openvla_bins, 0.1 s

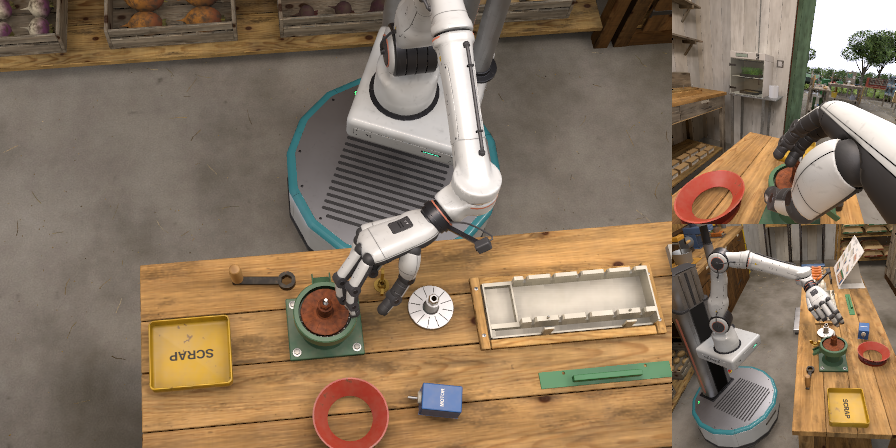R 61 149 1667, -28 84 46, -91 -9 -40, 41, tips 22 35 177, 34 98 178, 9 98 178, -14 57 94, -31 56 84. Base. Camera 1764, 3 -40 -91

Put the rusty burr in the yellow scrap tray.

118 117 126 121 144 131 77 128 128 128 128 128 128 128 128 128 128 128 128 128 128 128 128 128 128
